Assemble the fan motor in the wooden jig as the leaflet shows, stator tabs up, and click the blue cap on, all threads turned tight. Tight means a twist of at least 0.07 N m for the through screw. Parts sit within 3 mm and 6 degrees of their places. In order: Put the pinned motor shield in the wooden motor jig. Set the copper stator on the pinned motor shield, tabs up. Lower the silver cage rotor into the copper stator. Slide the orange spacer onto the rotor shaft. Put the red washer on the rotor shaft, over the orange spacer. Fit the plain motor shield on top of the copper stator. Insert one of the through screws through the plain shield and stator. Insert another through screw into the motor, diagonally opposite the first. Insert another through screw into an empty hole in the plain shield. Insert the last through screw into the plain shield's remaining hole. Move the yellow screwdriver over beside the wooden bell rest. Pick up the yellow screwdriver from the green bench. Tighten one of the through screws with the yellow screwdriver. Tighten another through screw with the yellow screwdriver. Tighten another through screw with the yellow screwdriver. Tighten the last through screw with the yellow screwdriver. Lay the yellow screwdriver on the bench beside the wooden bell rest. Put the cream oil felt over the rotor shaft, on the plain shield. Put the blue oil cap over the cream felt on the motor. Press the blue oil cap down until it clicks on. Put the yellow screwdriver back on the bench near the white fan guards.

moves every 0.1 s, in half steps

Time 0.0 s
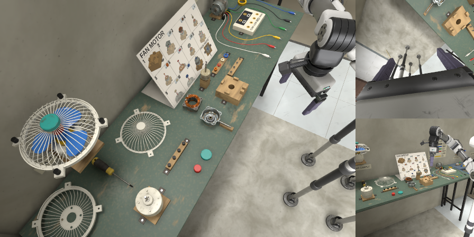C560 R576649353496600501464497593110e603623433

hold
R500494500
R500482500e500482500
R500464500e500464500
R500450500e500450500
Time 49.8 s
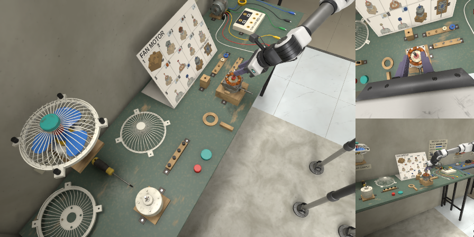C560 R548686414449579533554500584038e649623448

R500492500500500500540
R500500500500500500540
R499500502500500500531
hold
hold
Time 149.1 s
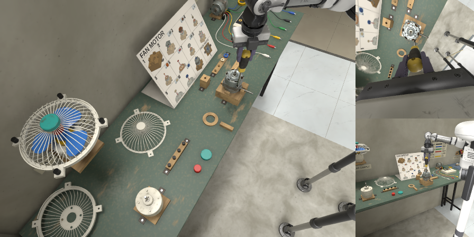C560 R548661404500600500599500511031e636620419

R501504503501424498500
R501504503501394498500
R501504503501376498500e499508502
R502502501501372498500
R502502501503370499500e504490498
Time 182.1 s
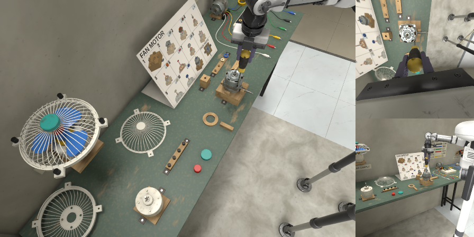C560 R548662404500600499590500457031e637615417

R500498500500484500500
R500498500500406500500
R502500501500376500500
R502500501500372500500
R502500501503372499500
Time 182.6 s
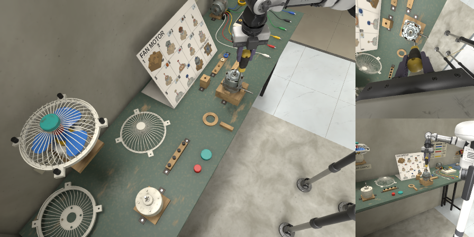C560 R549661405500600499599500517031e637620419

R500500500503370499500
R500500500500370500500
R501502503500372500500e502504501
R501502503500372500500
R501500503503372499500e502488497
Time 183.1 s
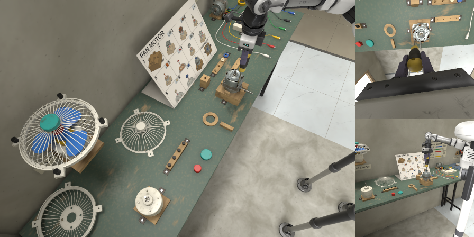C560 R549662405500600499528501596031e636624420

R499500502503370499500e501494498
R499500502503370499500e500498500
R501500503502370501500e501494498
R498498503502372501500
R498498503502372501500e501496498
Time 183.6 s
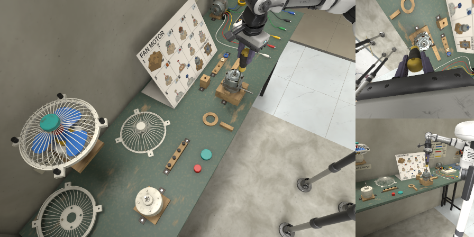C560 R549662405500600499426501568031e636624420

R496500502503372499500e498498499
R499500502502370501500
R499500502502370501500e504498500
R497502501502370501500
R498502499500372500500e502488497
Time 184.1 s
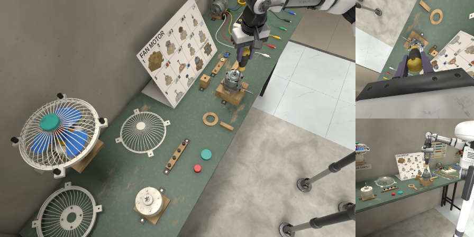C560 R548661405500600499407500464031e635624420

R498502499502372501500e501496498
R498504499502372501500
R498506499502370501500
R497508501500396500500
R499506502500444500500
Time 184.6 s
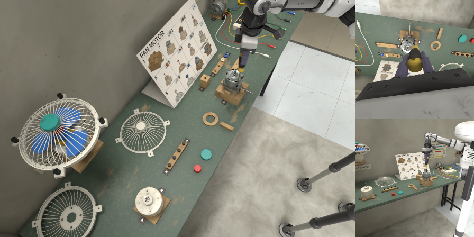C560 R548662405500600500486500401031e634628421

hold
hold
hold
R499508502502550501500
R499508502502600501500
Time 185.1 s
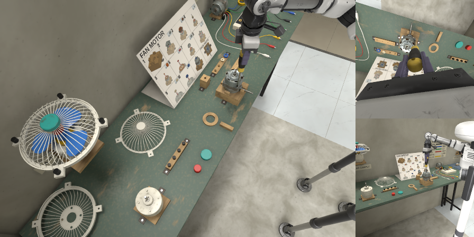C560 R548662405500600500484500401031e634628421

R501508503501630503500
R501508503501632503500e517462491
R501508503502632501500
R499508502500632500500
R501508503500632500500
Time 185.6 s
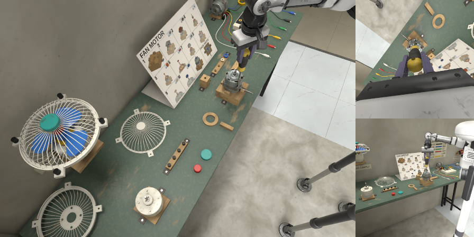C560 R548662405500600500405500469031e636619419

R501508503502632501500
R502508501502632501500e506490497
R500508500502632501500e502502501
R499508502502632501500e501508503
R499508502502632501500e502502501
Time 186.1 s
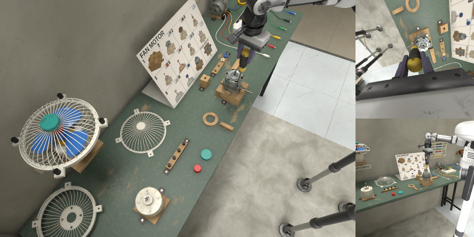C560 R549662405500600499430501572031e637615417

R500508500502632501500e501506503
R500508500502626501500
R499508502502598501500
R499508502502568501500e502502501
R499508502502550501500e498520508
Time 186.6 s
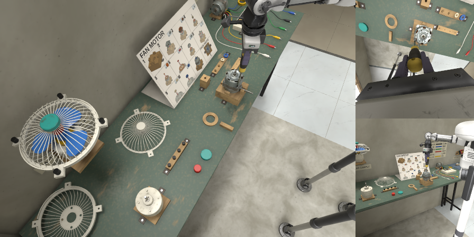C560 R549662404500600499513501599031e638614417

R499508502500546500500
R501508503500546500500
R500508500502550501500
R500508500503578499500e499504502
R499508502501608498500e499504502
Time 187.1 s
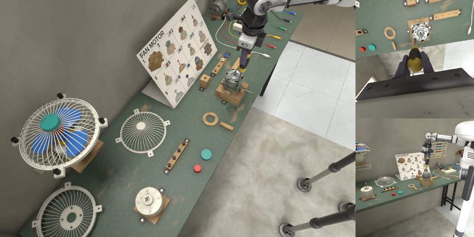C560 R549662404500600500555500583031e638615417

R499508502500628500500e497514505
R499508502502632501500e503496499
R500508500503632499500e500502500
R499508502500632500500e501494498
R499504502500632500500e499504502
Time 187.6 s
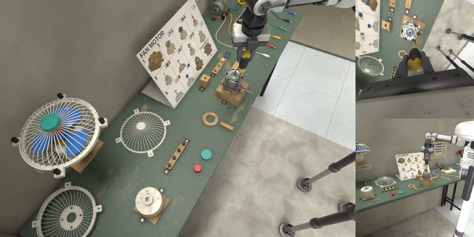C560 R548662404500600500599500489031e637615417

R499500502500616500500e496500500
R500498500501532498500
R500498500501440498500
R502498501500386500500
R502500501500374500500e497526510
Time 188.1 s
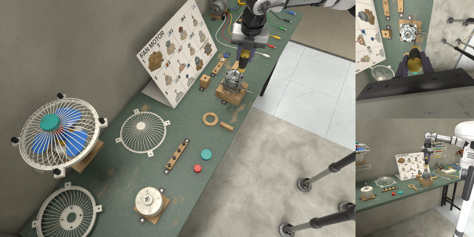C560 R548661404500600500599500484031e636619419

R502500501500372500500
R500500500503370499500
R500500500500370500500e499520506
R502502501500372500500e499506502
R501500503500372500500e502504501
